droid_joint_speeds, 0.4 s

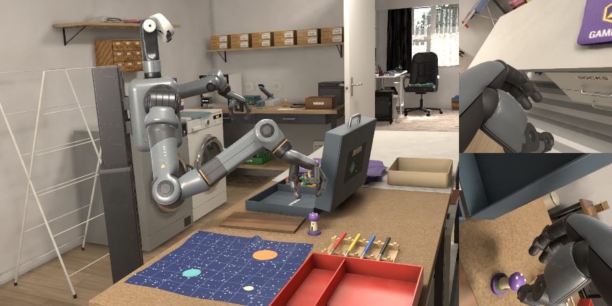R joints -8 28 15 125 14 -82 -2, 448 -478 118, 1 -32 -95, 100 -8 4, 44, tips 17 17 124, 26 77 125, 6 77 125, -13 40 66. L joints -35 74 39 133 65 -71 35, 420 450 233, 0 2 -100, -99 -17 -1, 44, tips 17 -16 123, 26 -77 124, 6 -77 124, -13 -41 66. Torso joints 638. Base. Camera -6 -1910 546, 15 97 -19, 98 -16 -5

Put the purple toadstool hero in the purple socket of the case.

[0.20, -0.05, 0.31, -0.27, 0.36, -0.17, 0.17, 0.56, 0.000, 0.000, 0.000, 0.000, 0.000, 0.000, 0.000, 0.000, 0.000, 0.000, 0.000, 0.000, 0.00, 0.00, 0.00, 0.00, 0.00, 0.00, 0.00, 0.54, 0.000, 0.000, 0.000, 0.000, 0.000, 0.000, 0.000, 0.000, 0.000, 0.000, 0.000, 0.000, 0.000, 0.000, 0.000, 0.000]
